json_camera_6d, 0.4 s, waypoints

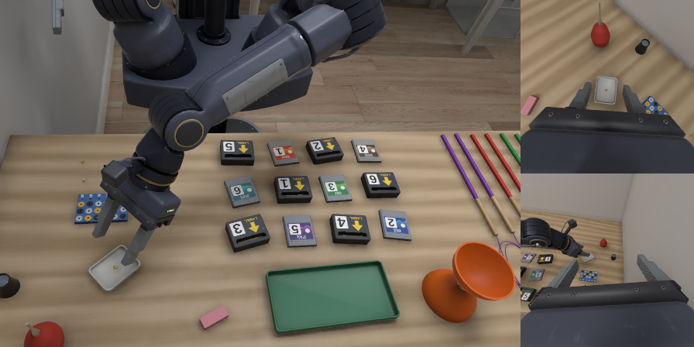R -342 -210 540, 8 99 -13, -92 2 -39, 110. L -226 109 625, -50 82 28, -77 -57 30, 58. Camera 666, 14 -60 -79
{"right": {"position": [-0.342, -0.210, 0.540], "rotation": [0.385, -0.156, -0.909, -0.919, 0.023, -0.394], "gripper": 0.110}, "left": {"position": [-0.226, 0.109, 0.625], "rotation": [-0.405, 0.067, -0.912, -0.766, -0.570, 0.299], "gripper": 0.058}}

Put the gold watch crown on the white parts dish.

{"right": {"position": [-0.342, -0.210, 0.540], "rotation": [0.386, -0.157, -0.909, -0.919, 0.022, -0.394], "gripper": 0.110}, "left": {"position": [-0.196, 0.054, 0.600], "rotation": [-0.408, 0.073, -0.910, -0.765, -0.571, 0.298], "gripper": 0.080}}
